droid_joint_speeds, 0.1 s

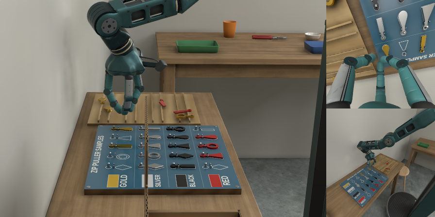R joints -21 42 36 -18 -112 -26, 508 127 865, 4 1 -100, 70 72 3, 9, tips 0 -21 152, 7 4 152, -7 4 152. Torso joints 787. Base. Camera 461 1393 1302, -4 -94 -33, -100 4 2

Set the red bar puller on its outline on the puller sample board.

[-0.01, -0.77, 1.41, -0.82, 0.02, -1.78, 0.95, 0.000, 0.000, 0.000, 0.000, 0.000, 0.000, 0.000, 0.000, 0.000, 0.001, 0.000, 0.000, 0.00]
